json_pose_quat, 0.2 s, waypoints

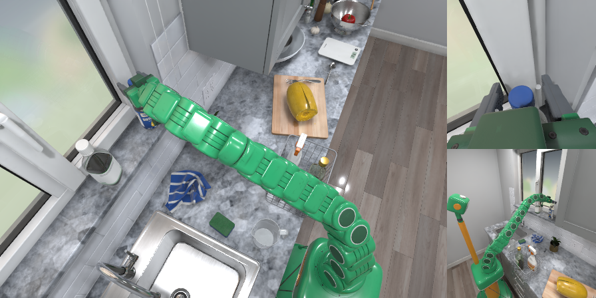R 936 -108 542, 87 -35 -34, -37 -93 0, 60. Camera 395 293 1169, 24 -43 -87, -89 -45 -2
{"arm": {"position": [0.936, -0.108, 0.542], "rotation": [0.109, 0.803, -0.154, 0.565], "gripper": 0.060}}

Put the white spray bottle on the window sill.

{"arm": {"position": [0.929, -0.104, 0.541], "rotation": [0.109, 0.804, -0.154, 0.565]}}
